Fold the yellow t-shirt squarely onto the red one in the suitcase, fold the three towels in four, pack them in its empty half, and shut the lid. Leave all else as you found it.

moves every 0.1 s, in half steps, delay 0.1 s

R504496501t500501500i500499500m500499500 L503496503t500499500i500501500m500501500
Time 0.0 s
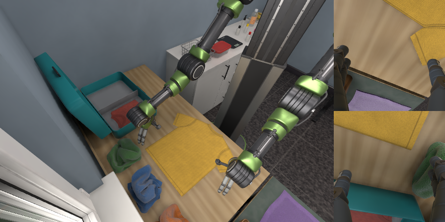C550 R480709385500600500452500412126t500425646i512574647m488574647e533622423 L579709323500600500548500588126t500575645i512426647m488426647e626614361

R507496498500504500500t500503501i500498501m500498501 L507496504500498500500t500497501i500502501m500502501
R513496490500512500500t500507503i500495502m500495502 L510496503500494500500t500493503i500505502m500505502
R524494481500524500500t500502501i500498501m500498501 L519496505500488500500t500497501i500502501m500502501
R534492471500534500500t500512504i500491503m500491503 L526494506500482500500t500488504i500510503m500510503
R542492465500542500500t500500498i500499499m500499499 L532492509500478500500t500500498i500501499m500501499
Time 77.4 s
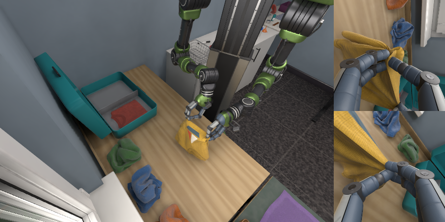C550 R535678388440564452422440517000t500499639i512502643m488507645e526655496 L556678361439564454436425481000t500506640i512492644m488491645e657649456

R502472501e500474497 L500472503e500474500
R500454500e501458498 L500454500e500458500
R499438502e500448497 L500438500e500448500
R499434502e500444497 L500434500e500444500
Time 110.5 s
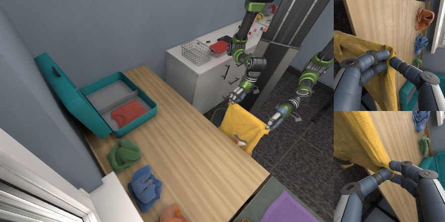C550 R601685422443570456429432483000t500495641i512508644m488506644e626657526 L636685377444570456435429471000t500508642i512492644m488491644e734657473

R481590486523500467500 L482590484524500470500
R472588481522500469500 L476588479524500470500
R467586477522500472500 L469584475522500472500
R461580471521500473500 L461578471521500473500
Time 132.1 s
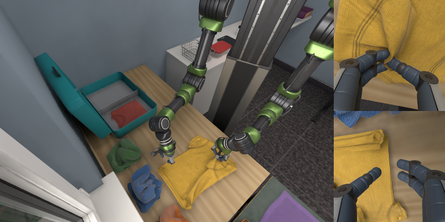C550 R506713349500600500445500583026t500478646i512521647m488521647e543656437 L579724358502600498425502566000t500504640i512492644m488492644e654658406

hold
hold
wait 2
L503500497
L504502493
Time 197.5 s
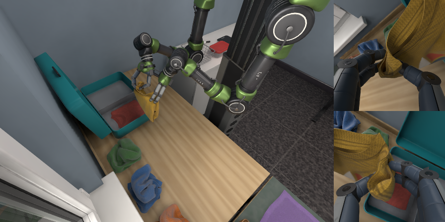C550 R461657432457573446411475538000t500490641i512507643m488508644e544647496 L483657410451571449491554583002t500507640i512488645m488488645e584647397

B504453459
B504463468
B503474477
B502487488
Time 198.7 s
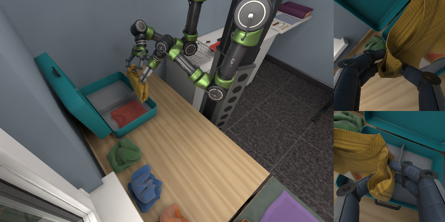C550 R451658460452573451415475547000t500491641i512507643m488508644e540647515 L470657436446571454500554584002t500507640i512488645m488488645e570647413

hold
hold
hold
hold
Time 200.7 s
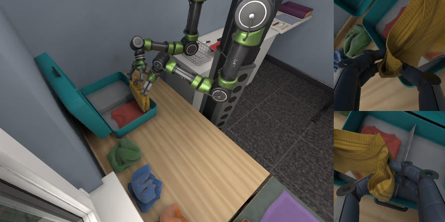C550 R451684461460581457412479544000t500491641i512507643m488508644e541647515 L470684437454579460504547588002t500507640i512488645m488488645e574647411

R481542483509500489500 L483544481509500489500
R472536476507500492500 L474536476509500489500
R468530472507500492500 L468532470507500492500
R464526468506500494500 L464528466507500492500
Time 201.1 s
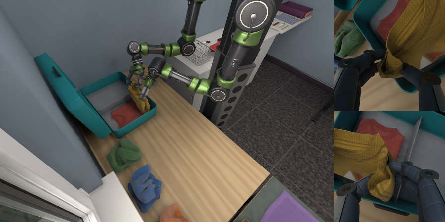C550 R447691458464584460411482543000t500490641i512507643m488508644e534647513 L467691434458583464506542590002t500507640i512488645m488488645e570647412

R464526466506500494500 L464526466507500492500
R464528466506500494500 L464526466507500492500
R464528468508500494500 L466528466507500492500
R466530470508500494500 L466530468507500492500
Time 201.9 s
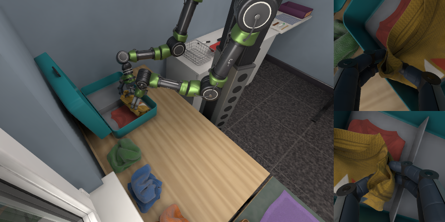C550 R436701448470589466410486541000t500490641i512507643m488508644e518644506 L456701425466589471509534593002t500507640i512488645m488489645e559646413

L496508492
hold
hold
hold
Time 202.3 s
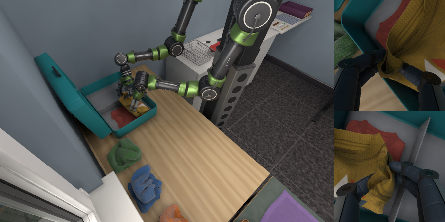C550 R435702447471589466410486541000t500490641i512507643m488508644e516643505 L455702424467590471509534594002t500508640i512488645m488489645e558646412

hold
hold
R498504498500502498500 L498506496500500498500
R494512494 L494512492500500496500
R487520489502500496500 L487520487500500494500
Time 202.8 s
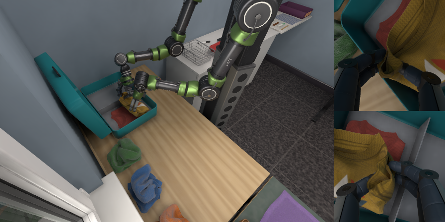C550 R435702447471590466410487542000t500490641i512507643m488508644e516643505 L454703423467590471510534594002t500508640i512488645m488489645e557645412

R483526485502500496500 L483524485500500492500
R481528483502498494500 L481530483499498490500
R481532483 L481532481499498490500
R479532483500500494500 L481534481499498490500
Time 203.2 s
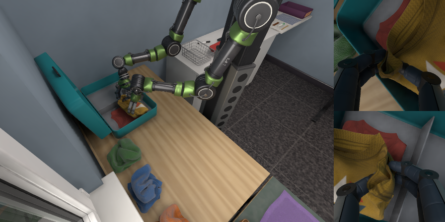C550 R432707444474591467410489541000t500490641i512507643m488508644e510641502 L451707421472591471511533594002t500508640i512488645m488489645e551644413

R481534483500500494500 L481534481499498490500
R483534483502500492500 L481534483499498490500
R483534483 L483534483499498490500
R483536483504498494500 L483536485499498488500
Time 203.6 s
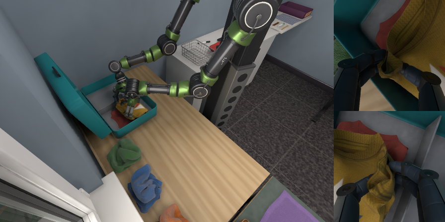C550 R429713442477592467409492541000t500490641i512507643m488508644e503638499 L448713418477593470512533594002t500508640i512488645m488489645e544642412

R483536485504500494500 L485536485497498488500
R485536487504498492500 L485536487499498486500
R485534487503500490500 L485534487501498486500
R487530489503500490500 L487530489503498488500
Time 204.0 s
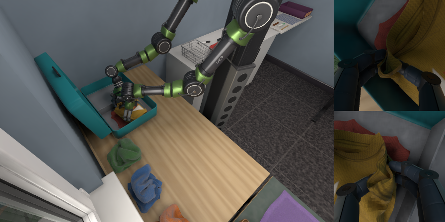C550 R426719439481593469409495540000t500490641i512507643m488508644e494632495 L445719416485594469513533594002t500508640i512488645m488489645e535638412

R491526491 L491526491503500490500
R496516496502500496500 L496518492
hold
R502506500
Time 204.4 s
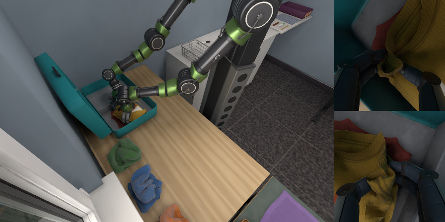C550 R425722438485594470408498540000t500491641i512507643m488508644e486625492 L444722415489595470514531594002t500507640i512488645m488489645e530635412

hold
hold
hold
hold
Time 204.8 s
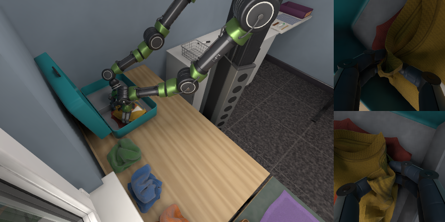C550 R425722438485594470408498540000t500491641i512507643m488508644e485625491 L444722415489595471514531594002t500507640i512488645m488489645e529635412

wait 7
R502504500t500521488i500484492m500482491 L502502498498500500500t500480489i500522490m500520490
R504502500498500502500t500519490i500485493m500483492 L502500498t500483491i500519491m500518491
Rt500518491i500486494m500484493 L502500498496500500500t500484492i500518492m500517492
R504500498498500504500t500512495i500491497m500490496 L502498498t500489496i500513495m500512495
R504498498498500504500t500499501i500504501m500502500 L500496500496500502500t500503502i500501499m500501499
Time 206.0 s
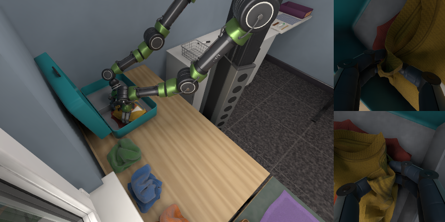C550 R424721438485594469408498540000t500490641i512507644m488508644e486626492 L444722415489595470514532594002t500508641i512488645m488488645e529635412

R504498498t500490504i500512502m500511502 L500496500496500502500t500512505i500494501m500493501
R504496498498500504500t500488505i500513503m500512503 L500496498496500502500t500513505i500493501m500492501
R502496496496500504500t500484504i500516502m500515502 L500494498496500502500t500518504i500488501m500488501
R504496496494500506500t500487503i500508501m500508501 L498494498496500504500t500515503i500494500m500494500
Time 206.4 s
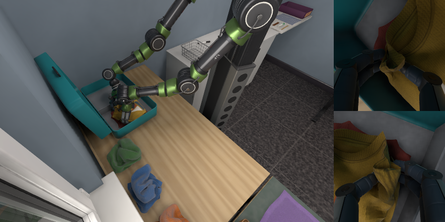C550 R424721437483593468408497540018t500483644i512518646m488518646e488628493 L443721414488594468514534593014t500514644i512482646m488482646e530636412

R500496494494500506500t500484501i500507500m500508500 L496496498494500504500t500521502i500492500m500492500
R498494492494500506500t500488501i500502500m500503500 L494498496494500504500t500517502i500498500m500498500
R489494489491500511500t500489500i500503500m500503500 L487498491494500506500t500519501i500496500m500496500
R485494485489500513500 L483498487492502508500t500517501
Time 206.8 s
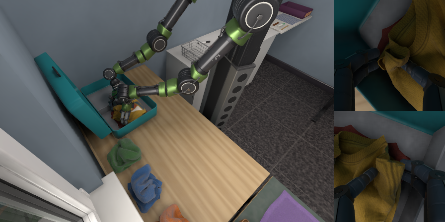C550 R424720436480592465409495540041t500468646i512525647m488526647e490629493 L442720413486593465513536592033t500526645i512475647m488475646e530636412

R477494481487502517500t500497500 L477496481491502513500
R473492480485502517500t500505499i500496499m500496499 L473496478489502513500t500512502
R471490478485502517500t500517496i500489497m500489497 L472494474489500513500t500508502
R473484478485500515500t500527492i500481494m500481494 L472490474487500513500t500504502
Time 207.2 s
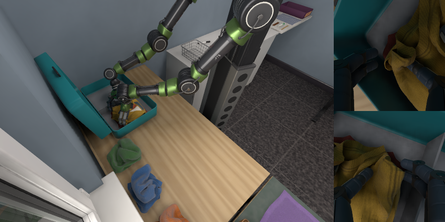C550 R420719433472587459409490541042t500466646i512525646m488525646e490629493 L439718411481591462512540591046t500536645i512473647m488473646e530635412

R477478481489500513500t500526491i500481494m500481494 L478484475489500513500t500501502
R483472487491500511500t500514496i500488497m500488497 L485476481491500513500t500498501
R492464493493500508500t500501501i500497501m500497501 L491468487495502512500t500495501
R500460498494500506500t500494505i500502503m500502503 L500460494497502512500t500493500
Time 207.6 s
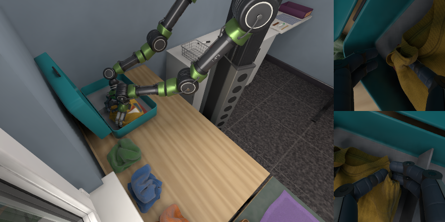C550 R416716430466582454410487542000t500492638i512507641m488507641e491630494 L435716407476587458510546588048t500538647i512473647m488473646e531636412

R506456504t500494504i500503503m500503503 L506456500501502510500t500493499
R511456509t500495503m500503502 L512456503500502508500t500494498
R513458513t500491504i500512503m500512503 L514458507502502506500t500495499
R515460515t500486503i500517502m500517502 L519460509504502506500
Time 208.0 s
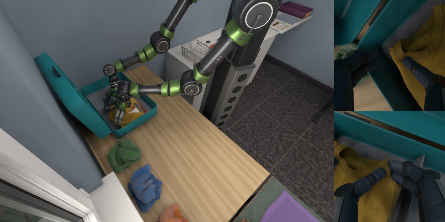C550 R416709431465580452411486542008t500485643i512510644m488510645e496634497 L436709407471586458509546588040t500530646i512473647m488473646e537639412

R515462517 L521462513
R517460517502500500500 L523462513506502504500
R519462519 L523462515506502504500
R519460519502500498500 L525462515506502506500
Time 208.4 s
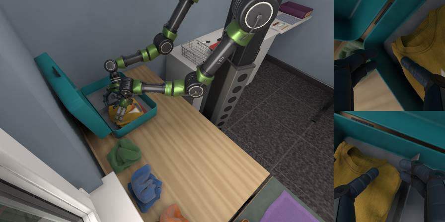C550 R418703433465581453411486542037t500472646i512526646m488526646e501637499 L438703409468586461509544589038t500528646i512473647m488473646e542641412

R519464519 L523462513
R517464517502500498500 L523466513504502506500
R517468515 L519468511
R513474513 L517474509504500504500
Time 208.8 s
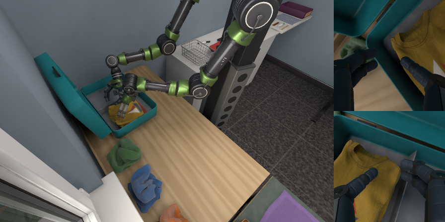C550 R421698436466581453410486542038t500472646i512527646m488527646e505639501 L442698411465586463508542591038t500528646i512473647m488473646e547643412

R511482509 L512480507
R506490506
L504496502
hold
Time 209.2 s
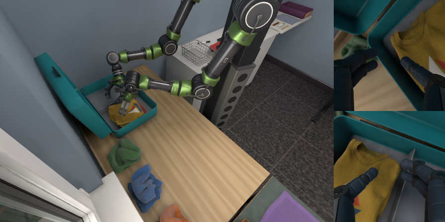C550 R422695438466582454410486542038t500472646i512527646m488527646e506640502 L443695412464587465508540591038t500528646i512473647m488473646e548643412

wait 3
R510504505504500498500t500501500m500499500 L508506507502500498500i500501500m500501500
R519512513508500494500t500502500i500498500m500498500 L517512515504500494500t500498500i500502500m500502500
R529520520511500489500t500505499i500497500m500496500 L523520523507500488500t500495499i500503500m500503500
R536524526515500487500t500503500m500497500 L528524526509500483500t500497500i500503500
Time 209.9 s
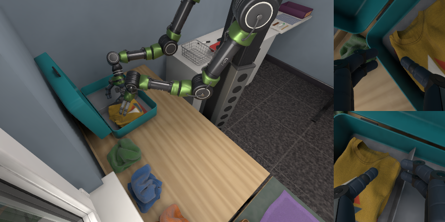C550 R424696439467583455410487542036t500473646i512526646m488526646e507640502 L444696413466587466508539592036t500527646i512474647m488474646e549643412

R540528530519500485500t500506498i500496499m500496499 L532528530511498481500t500494498i500504499m500503499
R544530531519500485500t500512497i500491498m500491498 L534532534511498481500t500489497i500509498m500508498
R546532533521500485500t500501500i500499500m500499500 L536534536511498481500t500498500i500501500m500501500
R546534533521500485500t500506498i500495499m500494499 L536534534511498481500t500494498i500505499m500505499
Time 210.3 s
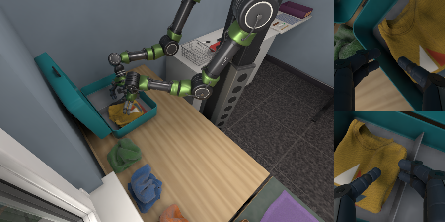C550 R430701444474589464409490541021t500482643i512520645m488520645e509641503 L449701418475592470511533594022t500519644i512480646m488479645e548643412

R544536531521500483500t500496502i500501501m500501501 L534534534513498481500t500503502i500499501m500500501
R540538530519500483500t500503500i500497500m500497500 L532538530513498481500t500497500i500503500m500502500
R534544526519500481500t500509497i500493498m500493498 L528544526511498479500t500491497i500507498m500506498
R527548520519500479500t500501500i500500501m500499500 L523550521509498479500t500502501i500499501m500500501
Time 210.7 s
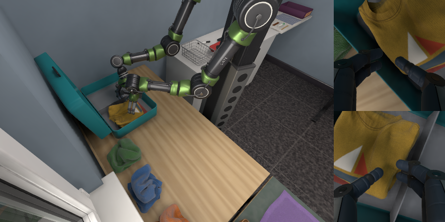C550 R437707449482595474409494540020t500482644i512519646m488518646e510641503 L455707424485596476513526596020t500518645i512481646m488481646e546643413

R521552515517500479500t500495502i500502501m500503501 L517552517507498480500
R517552511515500483500t500492503 L513554513507498484500
R513550509509500489500 L509550509t500504501
R512542507506500494500 L508544506
